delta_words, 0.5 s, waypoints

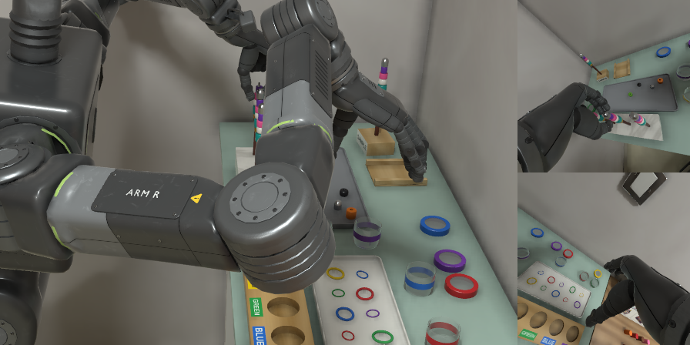R 164 529 987, 0 100 0, 100 0 7, 96, tips 15 -12 123, 21 106 124, 4 106 125, -13 107 122, -28 104 102. L 26 621 1423, 0 100 -1, -83 -1 -55, 19, tips 15 -30 124, 23 -63 125, 7 -63 125, -10 -40 64, -21 -39 59. Base. Camera 1584, 2 48 88, 100 -4 0

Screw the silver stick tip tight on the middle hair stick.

R right 1 down 1 L right 2 down 1 near 1 tipaway 1 ccw 58 tipleft 1 close 7t500495500i500505500m500504500r500500501l500500500 B500500500
